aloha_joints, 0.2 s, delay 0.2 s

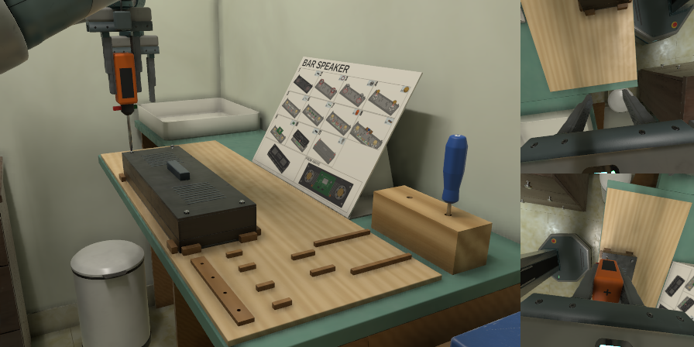R joints 113 -6 -92 91 -67 85 14, 462 176 1018, 1 0 -100, 99 -14 1, 42. L joints 96 62 -85 102 95 -100 -57, 574 411 952, 0 0 -100, -99 14 0, 70. Torso joints 610. Base. Camera 97 -878 1167, 54 78 -31, 82 -57 -1
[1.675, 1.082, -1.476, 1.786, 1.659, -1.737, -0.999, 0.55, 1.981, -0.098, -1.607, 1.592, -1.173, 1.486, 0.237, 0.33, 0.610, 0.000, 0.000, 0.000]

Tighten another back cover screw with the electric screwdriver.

[1.676, 1.082, -1.476, 1.785, 1.659, -1.737, -1.000, 0.55, 1.974, -0.097, -1.613, 1.599, -1.182, 1.475, 0.242, 0.19, 0.610, 0.000, 0.000, 0.000]
